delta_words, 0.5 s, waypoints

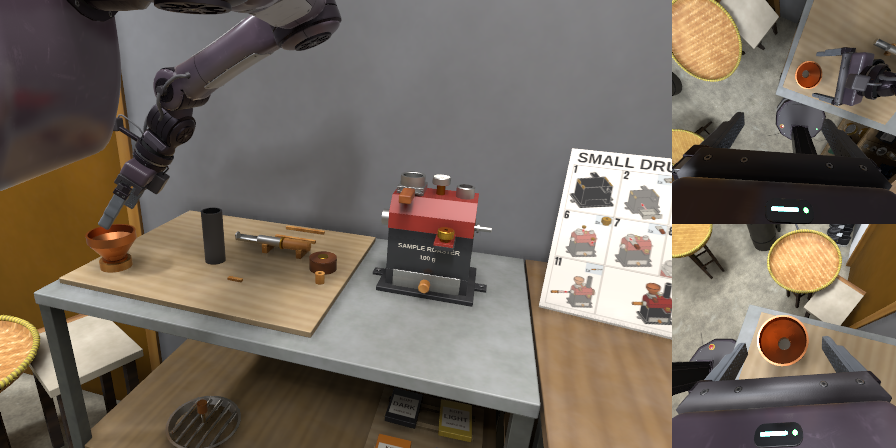R -415 310 853, -57 82 -1, -2 0 100, 106. L -521 88 810, 1 100 0, 100 -1 -6, 110. Base. Camera 439, 1 36 93, 100 -2 0

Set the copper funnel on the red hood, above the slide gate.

R right 10 away 2 tipaway 0 L right 11 up 1 away 2 tipaway 0 B497514500
